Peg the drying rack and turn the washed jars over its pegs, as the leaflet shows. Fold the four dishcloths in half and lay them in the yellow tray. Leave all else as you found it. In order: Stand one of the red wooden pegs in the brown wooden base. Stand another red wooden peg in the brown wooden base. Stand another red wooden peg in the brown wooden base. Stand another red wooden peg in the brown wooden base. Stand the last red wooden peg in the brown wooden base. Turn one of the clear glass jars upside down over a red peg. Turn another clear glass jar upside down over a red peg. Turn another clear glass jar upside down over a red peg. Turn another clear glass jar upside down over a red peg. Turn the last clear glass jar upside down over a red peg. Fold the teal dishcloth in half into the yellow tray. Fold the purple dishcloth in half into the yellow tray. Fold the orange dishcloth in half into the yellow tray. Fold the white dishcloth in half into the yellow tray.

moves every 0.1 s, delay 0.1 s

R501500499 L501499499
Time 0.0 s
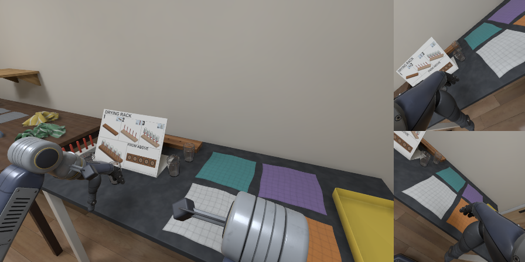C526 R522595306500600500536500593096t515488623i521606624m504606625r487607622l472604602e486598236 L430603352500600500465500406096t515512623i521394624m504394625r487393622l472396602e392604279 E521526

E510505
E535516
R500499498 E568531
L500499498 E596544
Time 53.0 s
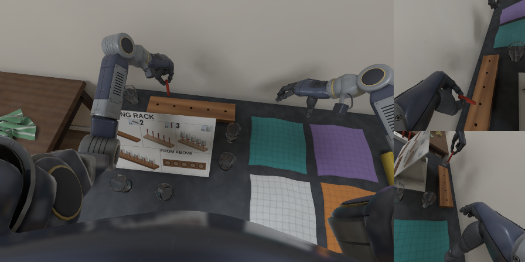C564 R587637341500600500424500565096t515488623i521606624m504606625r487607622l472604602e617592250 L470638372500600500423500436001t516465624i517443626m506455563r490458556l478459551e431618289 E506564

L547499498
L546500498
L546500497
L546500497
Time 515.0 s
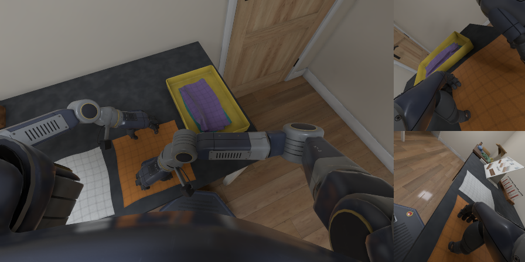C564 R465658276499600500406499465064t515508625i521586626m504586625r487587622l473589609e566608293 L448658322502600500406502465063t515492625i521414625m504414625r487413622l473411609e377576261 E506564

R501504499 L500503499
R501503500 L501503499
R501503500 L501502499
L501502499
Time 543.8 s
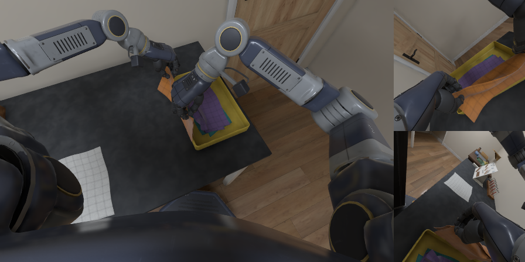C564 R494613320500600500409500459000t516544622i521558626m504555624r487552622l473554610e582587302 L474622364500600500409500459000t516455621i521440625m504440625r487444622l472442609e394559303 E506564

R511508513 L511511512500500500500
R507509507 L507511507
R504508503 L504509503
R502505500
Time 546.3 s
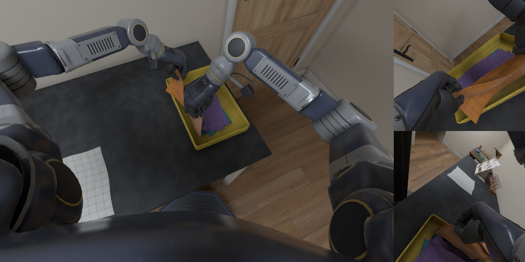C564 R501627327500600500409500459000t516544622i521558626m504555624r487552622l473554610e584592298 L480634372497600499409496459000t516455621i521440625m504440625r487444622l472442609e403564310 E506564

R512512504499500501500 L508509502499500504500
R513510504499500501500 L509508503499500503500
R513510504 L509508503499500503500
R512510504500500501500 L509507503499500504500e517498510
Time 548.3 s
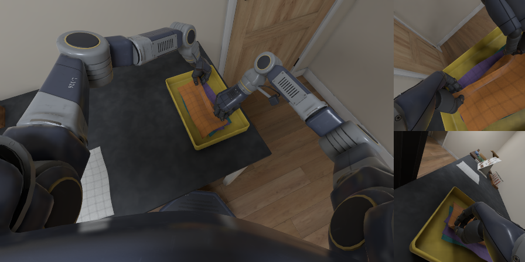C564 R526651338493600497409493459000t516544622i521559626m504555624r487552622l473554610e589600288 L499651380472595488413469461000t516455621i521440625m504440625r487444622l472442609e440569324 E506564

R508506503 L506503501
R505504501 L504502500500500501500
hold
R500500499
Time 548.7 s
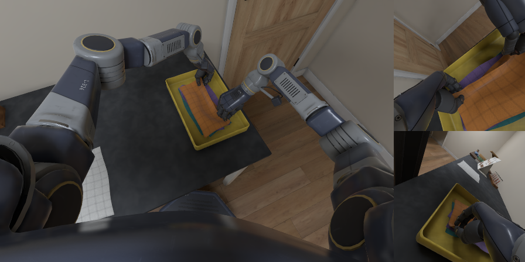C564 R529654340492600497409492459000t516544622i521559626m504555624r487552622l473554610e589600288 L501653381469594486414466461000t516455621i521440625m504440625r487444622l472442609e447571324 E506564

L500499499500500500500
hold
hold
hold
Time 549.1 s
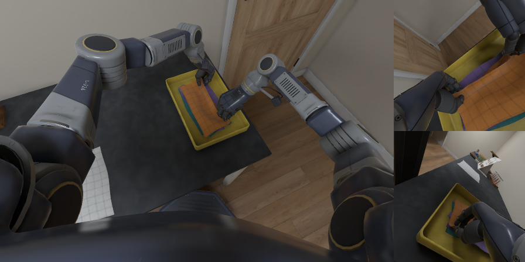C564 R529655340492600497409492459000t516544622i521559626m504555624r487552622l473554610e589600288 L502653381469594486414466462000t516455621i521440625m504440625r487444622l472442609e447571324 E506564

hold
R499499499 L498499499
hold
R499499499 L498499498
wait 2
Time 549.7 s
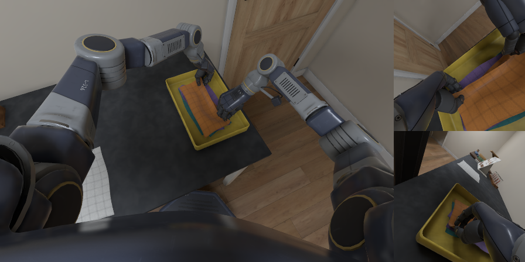C564 R529654340492600497409492459000t516544622i521559626m504555624r487552622l473554610e589600288 L501653381469594486414466462000t516455621i521440625m504440625r487444622l472442609e447571324 E506564

hold
Rt500510496i499489496m500498500 Lt501492497m500504498
Rt500502499i499493498m500501501r500503500l499503500 Lt499500500i499505499m500502499r500497500l500498500
Rt499493502i500499499m500503501r500507500l500505499 Lt499509502i499500500m500500501r500495500l500495500
Rt499490502i500501500m500504501r500507500l500505499 Lt499512503i500498501m500499501r500495500l501495500
Rt499490502m499504501l500505500 Lt499511503
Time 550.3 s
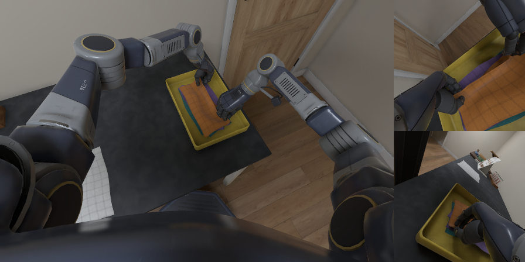C564 R529654340492600497409492459000t516542622i521557625m504556624r487555622l472557609e589600288 L501653381469594486414466462001t516458622i521442625m504441625r487442622l472440609e447571324 E506564

Rt500495501 Lt500505502m500499500
Rt500497500i500503500m500503500r500503500l500504500 L500498499t500504501i500497500m500497500r500497500l500497500
Ri500502500m500502500l500503500 Lt500502500
R500498499t500497500i500504500m500503500r500504500l500504500 L500498499t500504500i500496500m500495500r500495500l500495500
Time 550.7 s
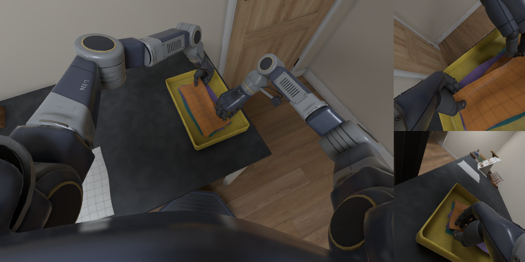C564 R529654340493600497409492459013t515533624i521560625m504561625r487561622l472563609e589600288 L501653381469594486414466462016t515469625i521438626m504438625r487437622l473436609e447571324 E506564

L500498499m500497500
R500497499t500497500m500502500r500502500l500503500 L501497499t500504500i500497500m500496500r500496500l500496500
R501496499i500501500r500501500 L502496499m500498500r500498500
R501495500t500498500i500502500m500502500r500502500l500502500 L503495500t500503500i500497500m500498500r500498500l500498500
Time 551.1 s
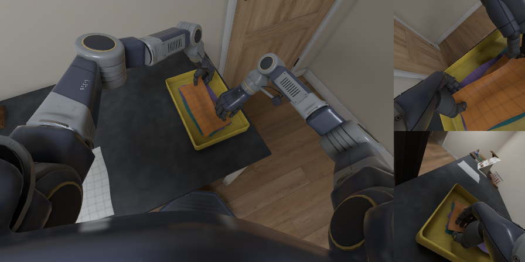C564 R529654340493600497409492459019t515530624i521564626m504563625r487564622l472567609e590599288 L502652382469594486414466462024t515473625i521434626m504433625r487433622l473431609e447571324 E506564

R501493500 L503494501i500498500
R501489499t500497500i500503500m500503500r500503500l500503500 L504492501t500502500i500498500m500498500r500498500l500498500
R502486499500500499500l500502500 L505488501500500499500
R502484499501500498500t500496500i500504500m500504500r500503500l500503500 L506484501501500497500t500502500i500498500m500498500r500498500l500498500
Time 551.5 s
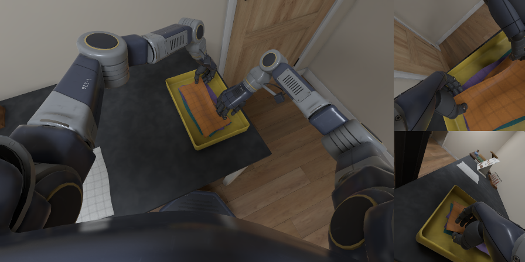C564 R530650340493600497409492459024t515528624i521566626m504566625r487567622l472569609e590599288 L504650383469594486414466462029t515475625i521431626m504431625r487431622l473429609e449570324 E506564

R500481499501500498500 L505481501503500495500e491490502
R499478499501500498500t500496500i500504500m500504500r500504500l500504500 L503478501504500493500t500502500i500498500m500498500r500498500l500498500e484488502
R498476499501500498500 L501476500504500491500
R497476498501500497500t500497500i500502500m500503500r500503500l500503500e504487507 L499476499503500491500t501502500i500498500m500498500r500498500l500498500
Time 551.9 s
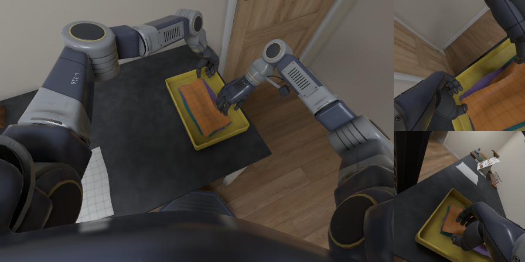C564 R530642340495600498409495459031t515524624i521570626m504570625r487570622l472572609e592596289 L506642384476596490412473461032t514477625i521429626m504430626r487429622l473427609e445565325 E506564

R495479497501500496500 L498479499503500492500
R496487497501500497500 L499486498502500494500t500501500
R498494498 L499494498
hold
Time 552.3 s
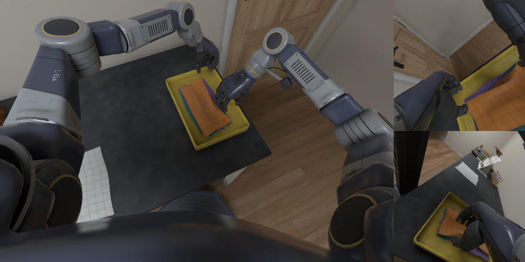C564 R529634340500600500409500459036t515522624i521572626m504573625r487573622l472575609e594591291 L506634384487599494410486460036t515478625i521428626m504428626r487427622l473425609e435562325 E506564

hold
hold
hold
B500501500
B496506503
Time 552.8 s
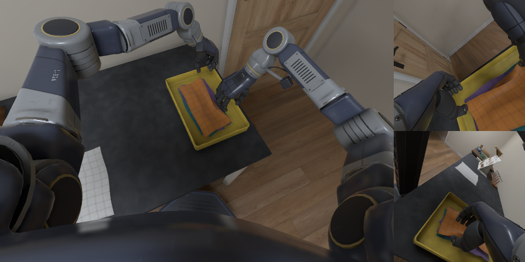C564 R529634340500600500409500459036t515522624i521572626m504573625r487573622l472575609e594591291 L506634384487599494410486460036t515478625i521427626m504428626r487427622l473425609e435563324 E506564

B490515509
B483526516
B477536522
B472543526
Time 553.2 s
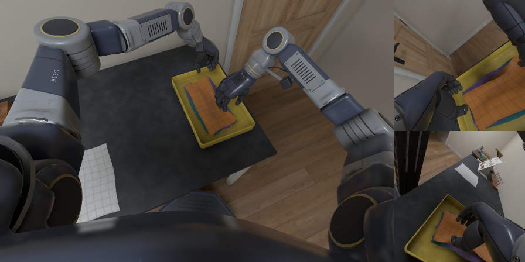C564 R528634339499600500409499459036t515521624i521572626m504573625r487573622l472575609e591591290 L505634383487599494410485460036t515478625i521427626m504428626r487427622l473425609e432562323 E506564

B469548528
B467551530
B467551530
B468548529
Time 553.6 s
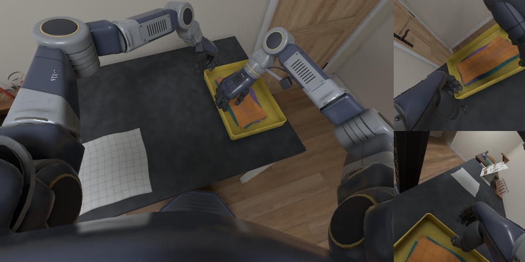C564 R529634339500600500409500459036t515521624i521572626m504573625r487573622l472575609e594591291 L506633384487599494410486460036t515478625i521427626m504428626r487427622l473425609e435562324 E506564

B471544527
B476537523
B482528517
B488519511
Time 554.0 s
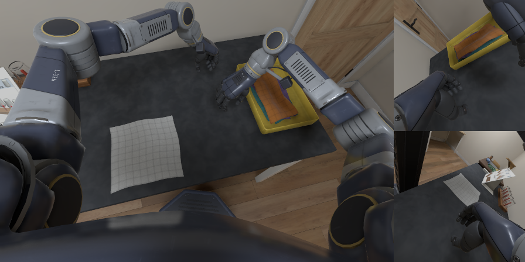C564 R530633340501600500409500459036t515521624i521572626m504573625r487573622l472575609e595591292 L507633384488599494410487460036t515478625i521427626m504428626r487427622l473425609e437563325 E506564

hold
hold
hold
R501500499
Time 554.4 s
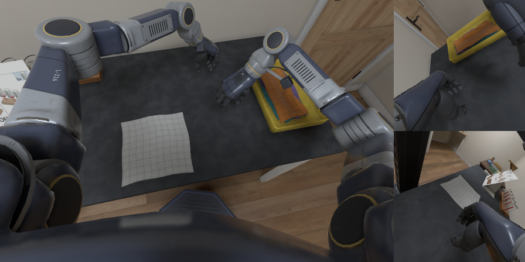C564 R530634340500600500409500459036t515521624i521572626m504573625r487573622l472575609e595591292 L507634384488599494410486460036t515478625i521427626m504428626r487427622l473425609e437563325 E506564

hold
hold
hold
hold
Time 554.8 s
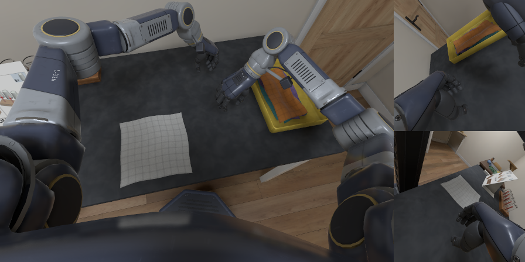C564 R529634340500600500409500459036t515521624i521572626m504573625r487573622l472575609e594591291 L506633384487599494410486460036t515478625i521427626m504428626r487427622l473425609e435562324 E506564

hold
hold
R493500494t500497500i500503500m500503500r500503500l500503500 L494500494t500503500i500498500m500498500r500498500l500498500
R486501488500501500500t500495500i500505500m500504500r500505500l500505500 L488501489501501499500t500505500i500496500m500496500r500496500l500495500
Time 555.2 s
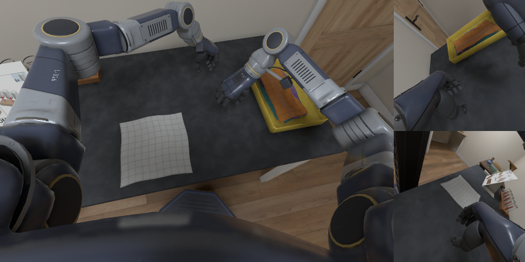C564 R529634340500600500409500459036t515521624i521572626m504573625r487573622l472575609e594591291 L506634384487599494410486460036t515478625i521427626m504428626r487427622l473425609e435563324 E506564

R478502482500502500500 L482501485501502498500m500496500l500496500
R472503478500503500500 L477503481500502498500
R468503475500503500500 L473504477500502498500
R466504473500503501500e494510497 L472504475501503498500e465501486
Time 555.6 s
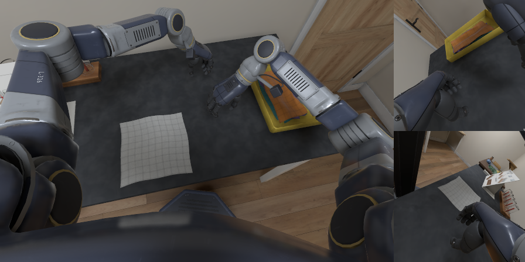C564 R521635333500600500408500461045t514517624i521577626m504577625r487578622l472579609e593595290 L499635378489599495408488462044t515483625i521424626m504423626r487423622l472421609e424563322 E506564

R464504472500504501500e493509498 L471504475501503498500e466501484
R464504471500504500500 L471504475500503497500e467505481
R465504471500503500500 L471504475500503497500e468506479
R465504472500503501500 L471504475501503498500e470504478
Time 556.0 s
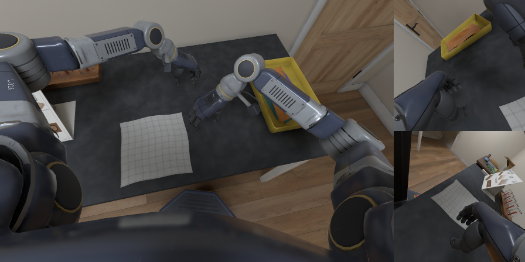C564 R505637321500600499406500467045t514517624i521577626m504577625r487578622l472579609e589599289 L487637367493600497406492466045t515483625i521424626m504423626r487423622l472421609e408564314 E506564

R465504472500503501500 L471504475500503498500
R465504471501503501500 L471504475500503498500
R465504471501503501500 L471504475500503498500
R465504471500504501500 L471504475501503498500
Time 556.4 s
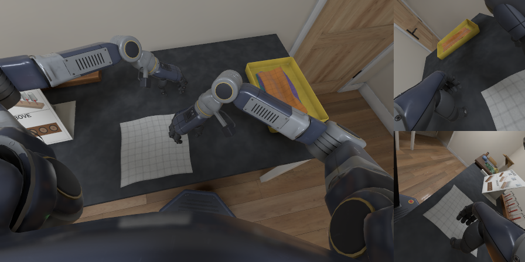C564 R489639308499600500404499471045t514517624i521577626m504577625r487578622l472579609e583603290 L474639357496600499405496470045t515483625i521424626m504423626r487423622l472421609e394566302 E506564

R465504472500504501500 L472505475501503498500e479506470
R465506472500503501500 L473506475500503498500e481506469
R467511473500503501500 L474510477500503498500e485511470
R470517475500504501500 L476517479500503498500e489516471
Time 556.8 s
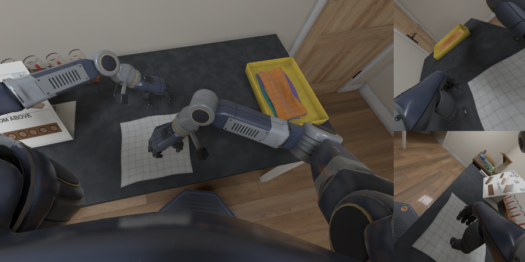C564 R473641296499600500403499476045t514517624i521577626m504577625r487578622l472579609e573607292 L461641346500600500403500474045t515483625i521424626m504423626r487423622l472421609e384570288 E506564

R478522481 L482523484500502499500e495517479
R488526488 L489527489500501500500e500516488
R496524495 L496523494e502513495
R500518498 L500517498e503510499
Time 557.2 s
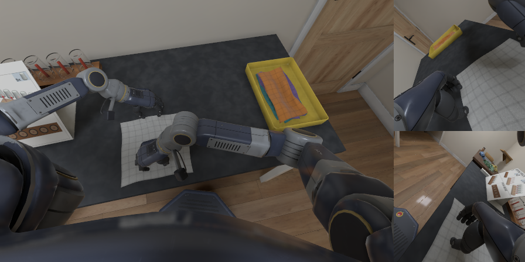C564 R463651288499600499402498480045t514517624i521577626m504577625r487578622l472579609e565611290 L453651339502600501403502477045t515483625i521424626m504423626r487423622l472421609e382577278 E506564

R501513499 L500512500e503508501
R501508499501500500500 L500509499e502506500
R501506499 L500506499e502504501
R501504499 L501504499e502502502
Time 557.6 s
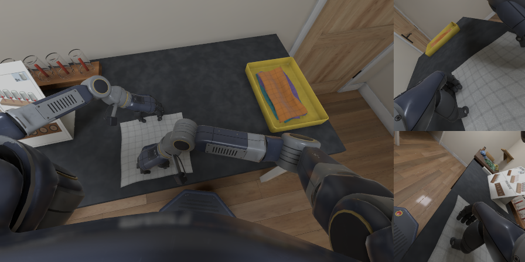C564 R463657288498600500402498480045t514517624i521577626m504577625r487578622l472579609e565613288 L452657339502600500403502477045t515483625i521424626m504423626r487423622l472421609e382580277 E506564

R501504499 L501503499
R501503499 L501502499
R501502499 L501502499
R501503499 L501502499
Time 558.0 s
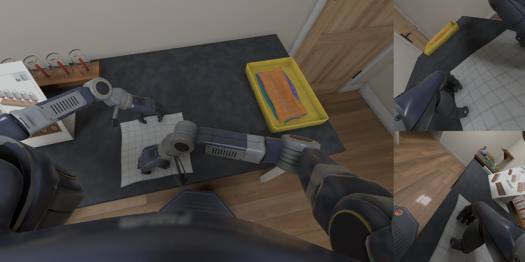C564 R463659288498600500402498480045t514517624i521577626m504577625r487578622l472579609e565613287 L452659339502600500403502477045t515483625i521424626m504423626r487423622l472421609e383581278 E506564

Rt501500501
hold
L500502499
Lt501499500
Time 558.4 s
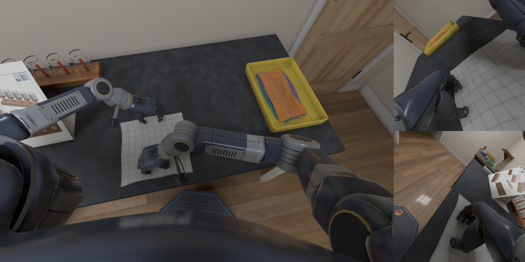C564 R463659288499600500402499480045t514517625i521577626m504577625r487578622l472579609e565613287 L452659339501600501403502477045t515484625i521424626m504424625r487423622l472421609e383581278 E506564

Rt501501500i500499500r500497500l500497500 Lt501497500i500501500m500501500r500503500l500503500
Rt501508499i500496499m500498499r500493500l500494500 Li500502500r500504500
Rt501516497i500492499m500496499 Lt501492499i500504499m500502499r500506500l500506500
Rt502521496i500489498m500494499l500496500 Lt501486498i500507499m500504499
Rt502521496r500498500 Lt502480496i500509498m500505499
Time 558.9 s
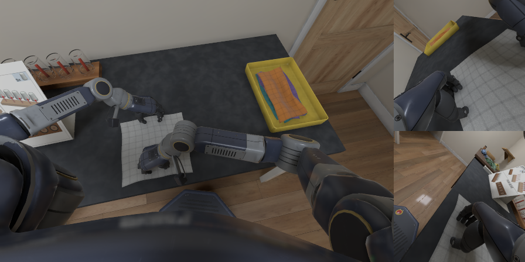C564 R463659288499600500402499480041t515518624i521573625m504575625r487572622l472574609e565613288 L452659339501600501403501477043t515483624i521426625m504424625r487427622l472425609e383581278 E506564

Rt502515497i500492499m500495500r500497500l500496500 Lt502478495i500508498m500505499r500501500l500502500
R501502499t500504500i500495500r500495500l500495500 Lt501484496i500506499m500505499r500503500l500503500
Rt500497501i500497500r500495500l501495500 Lt500497500i500502500m500504500r500504500l500504500
Rt499494502i500498500m500498500r500495500l501496500 Lt499517504i500492502m500498502r500496500l500496500
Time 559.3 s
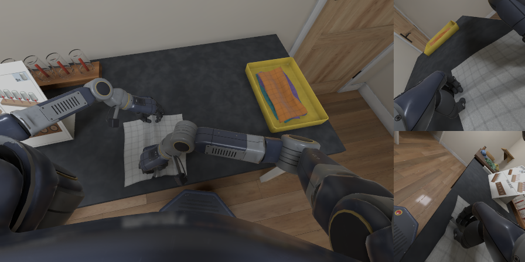C564 R463659288498600500402498480014t516538621i521566624m504569624r487568622l472570609e565613287 L452660339502600500403502477015t516462620i521436623m504429624r487430622l472429609e383582278 E506564

Rt499495502l500496500 Li500491502m500497502
Rt500496501i500499500r500499500l500498500 Lt499511503i500495502m501499502r500497500l500497500
Rt500494502i500502501m500501501r500503500l500503500 Lt499506502
Rt499490502i500504501m500503501r500507500l500507500 Lt499505501i500499500
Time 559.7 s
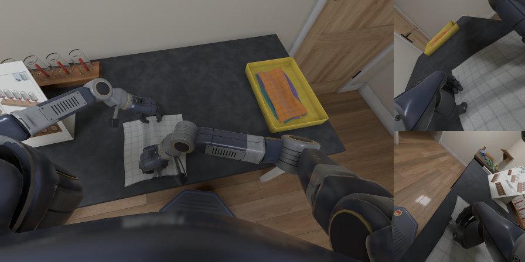C564 R463659288498600500402498480018t516534623i521566624m504567624r487563622l472565609e565613287 L452660339502600501403502477030t516474623i521429625m504429625r487427622l472426609e383582278 E506564

Rt499489502i500505501m500504501r500507500l500508500 Lt499506501
Rt499488502i500505501l500505500 Li500499500
Rt500488502i501505501m500504501 Lt499506501
Rt500487502i501505501 Lt499507501i500501500
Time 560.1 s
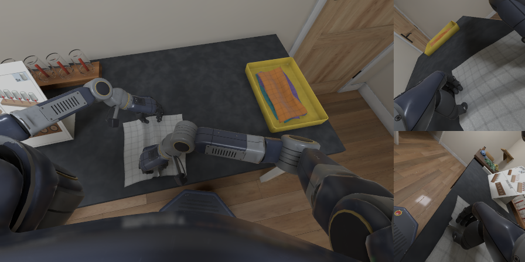C564 R462659288498600500402498480023t515530623i521568625m504569625r487571622l472573609e565613287 L452659339502600501403502477030t515475624i521429625m504430626r487428622l472426609e383582278 E506564

Rt500487501i501505500
Rt500487501m501502500 Lt499508501m500498500
Rt500487501
Rt500499501i500499500m500499500r500495500l500494500 Lt499500500i500502500m500501500r500507500l500507500
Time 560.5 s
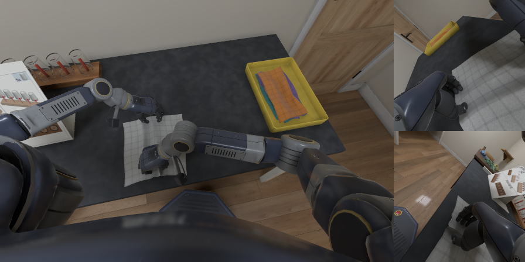C564 R462659288498600500402498480032t515525624i521572625m504571625r487571622l472573609e565613287 L453659339502600501403502477030t515475624i521429626m504430626r487428622l472426609e383582278 E506564

Rt501510499i499493499m500496499 Lt500493499i500505499m500503499
Rt501517496i499490498m500494498l500496500 Lt501488497i500507498m500505499
Rt502518495i499490498m500494498 Lt501487497i500506499r500502500
Rm500496499r500498500l500499500 Lt501492498r500502500l500502500
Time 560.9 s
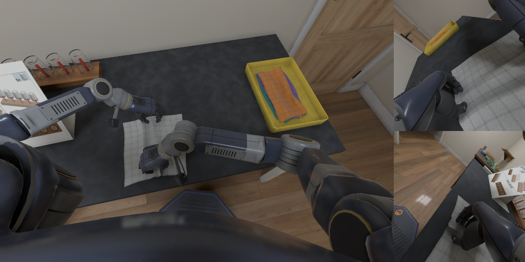C564 R463659288499600500402499480027t515527624i521568625m504570625r487567622l472568609e565613287 L452660339502600501403502477027t515473624i521433625m504430625r487434622l472433609e383582278 E506564

Rt500503499i500497500m500498500r500497500l500497500 Lt500500501i500500501r500502500l500502500
Rt499496503i500499501m500499501r500497500 Lt499504501m500502500r500503500l500503500
Rt499493503i500501501m500500501r500497500l500497500 Lt499504501i500499500
Rt499494503r500497500l500497500 Lt500504501m500503500r500502500l501502500
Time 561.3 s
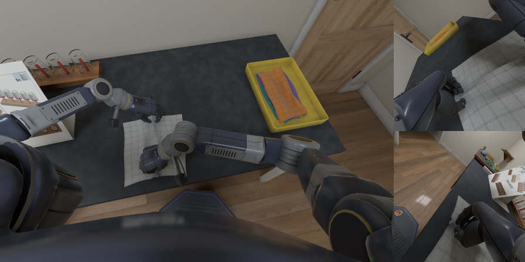C564 R463660288498600500402498480007t517541620i520562624m504564624r487564622l472566609e565613287 L453660339502600501403502477015t516464622i521437625m504433625r487437622l472435609e383582278 E506564

Rm500499501r500497500 Lt500503501
Rt500496502 Lt500503501i500499501
Rt500495501i501502501l500499500 L500499498i500499501
Ri501501501r500499500l500498500 L500497497500501501500t500503501m500501500
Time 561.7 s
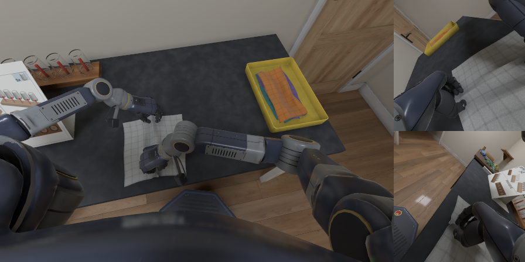C564 R462659288498600500402498480012t516537623i520563624m504564625r487560622l472563609e565613287 L453660339502600501403502477018t515468623i521436625m504434625r487439622l473437609e383582278 E506564

Rt499495501 L501495497i500499500r500499500l500499500
L502494498t500505501i500496500m500496501r500495500l499495500
L502495499t500508500i500493500m500493500r500490500l500490500
Lt500512500i500489500m500489500r501488500l499485500
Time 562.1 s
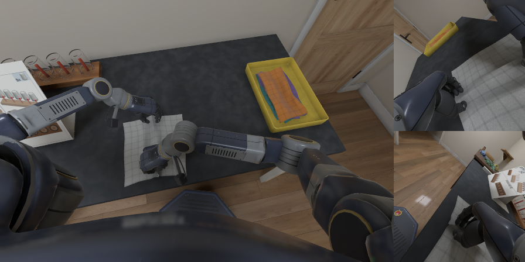C564 R463659288498600500402498480014t516535623i521563625m504564625r487559622l472561609e565613287 L453658338501600501402502478023t515471624i521434625m504434625r487438622l473436609e383581277 E506564

L501498500r500489500l500488500
Lr500492500
L501499499
Lt500501500
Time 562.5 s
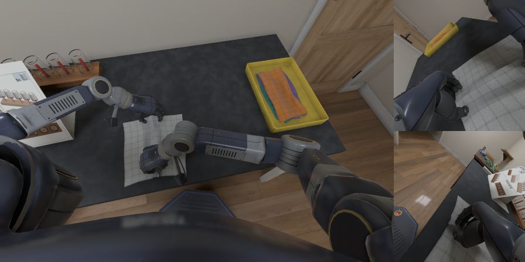C564 R463659288498600500402498480014t516535623i521563625m504564625r487559622l472561609e565613287 L453657338502600501402502478044t515483624i521423625m504423625r487424622l472421609e383580278 E506564

L501500499500500501500t500505500i500496500m500496500r500496500l500496500
L501501499
L501502499
L501503499
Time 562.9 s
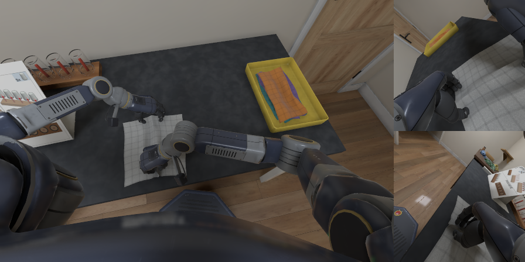C564 R463659288498600500402498480014t516535623i521563625m504564625r487559622l472561609e565613287 L453658338501600500402501478052t515487624i521420625m504420625r487419622l472417609e383580278 E506564

L501503499
L501503499
L501503499
L501502500
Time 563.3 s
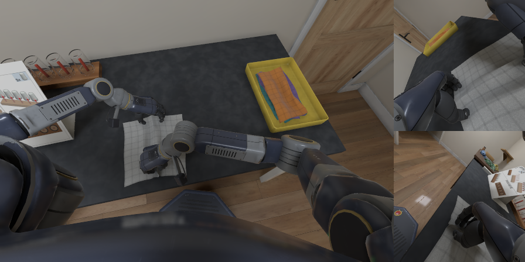C564 R463659288498600500402498480014t516535623i521563625m504564625r487559622l472561609e565613287 L453659338501600500402501478054t515488624i521419625m504419625r487419622l472417609e383581278 E506564

L501502499
Rt500496501
Lm500499501
Lt500499500
Lm499498501
Lt500495500i500502500m500501500r500506500l500506500
L500502499t501488499i500506499m500503499
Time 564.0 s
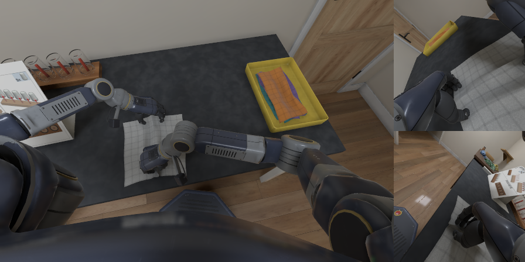C564 R462659288498600500402498480014t516534623i521563625m504564625r487559622l472561609e565613287 L453659338501600500402501478054t515488624i521419625m504420625r487419622l472417609e383581278 E506564

Lt501480498i500509499m500505499
Lt501480497i500508499r500502500l500502500
Lt501481497i500507500m500505500r500503500l500503500
Lt501492499m500505500r500506500l500505500
